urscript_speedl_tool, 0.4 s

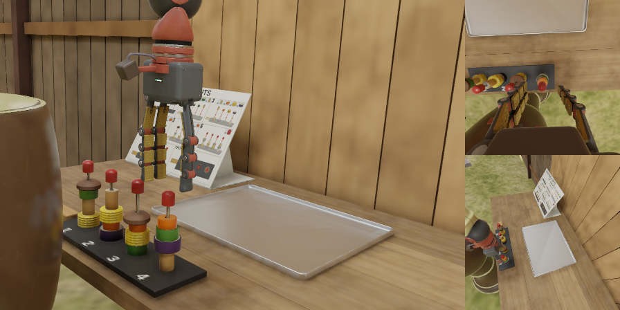R -92 193 726, -1 100 0, 72 1 -70, 70. Base. Camera 372, 1 21 98, 100 -5 0

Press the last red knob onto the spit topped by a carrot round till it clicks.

speedl(in_tool([-0.027, -0.015, -0.157, 0.00, 0.00, 0.00]), a=5)
rq_move(119)
set_base([0.000, 0.000, 0.000])
